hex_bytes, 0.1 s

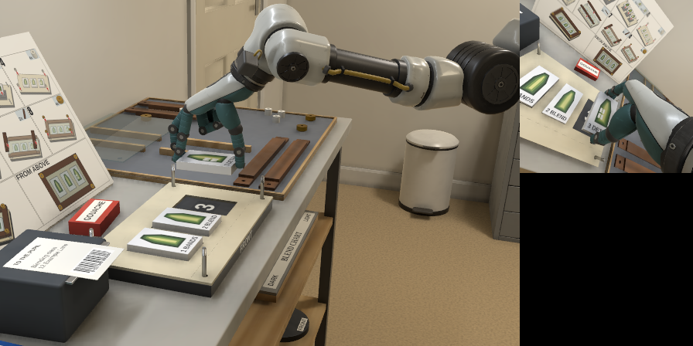R -71 328 938, 0 100 0, -96 0 28, 86, tips 15 -5 124, 23 98 127, 6 96 125, -10 43 56, -22 42 51. Base. Camera 434, 1 35 94, 100 -3 0

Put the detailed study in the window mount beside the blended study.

7F181280C8008008004148008008008008008008008008008008008008008008008047FB7FF
